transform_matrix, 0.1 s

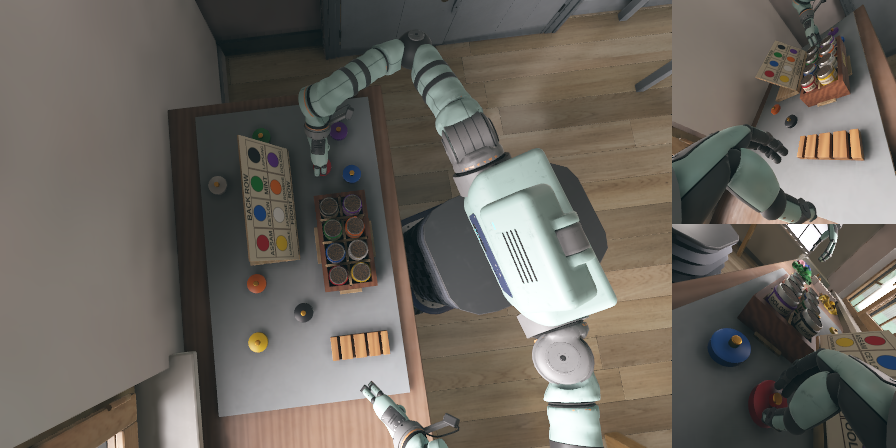R 387 -379 38, 0 0 -100, 45 89 0, 24, tips 13 21 105, 18 57 105, 3 58 105. L 469 201 165, 0 1 -100, -50 87 0, 59, tips 13 -3 105, 18 -75 105, 3 -75 105. Base. Camera 469 -70 1105, -5 -13 -99, -93 38 0
right matrix: -0.892 0.453 0.002 0.387 0.453 0.892 -0.001 -0.379 -0.003 0.000 -1.000 0.038; gripper: 0.024; thumb: 0.013 0.021 0.105; index: 0.018 0.057 0.105; middle: 0.003 0.058 0.105
left matrix: -0.867 -0.498 0.002 0.469 -0.498 0.867 0.005 0.201 -0.004 0.004 -1.000 0.165; gripper: 0.059; thumb: 0.013 -0.003 0.105; index: 0.018 -0.075 0.105; middle: 0.003 -0.075 0.105
base: 0.000 0.000 0.000

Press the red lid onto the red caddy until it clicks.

right matrix: -0.892 0.453 0.003 0.387 0.453 0.892 -0.002 -0.379 -0.003 0.000 -1.000 0.039; gripper: 0.018; thumb: 0.013 0.028 0.105; index: 0.018 0.053 0.106; middle: 0.003 0.053 0.105
left thumb: 0.013 -0.003 0.104
